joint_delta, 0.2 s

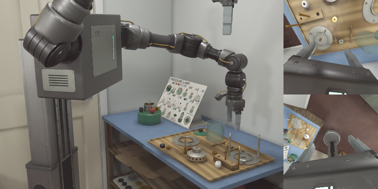R joints 141 -1 -131 70 -74 61 150, 555 -103 607, 0 0 -100, 0 -100 0, 110. L joints 79 41 -97 64 -73 -1 133, 586 422 160, 0 0 -100, -34 94 0, 98. Torso joints 891. Base. Camera 580 -1041 639, -28 93 -23, 96 28 -2

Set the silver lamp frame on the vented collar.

R500499500499500501500500 L482390484320520537469500 B500500500
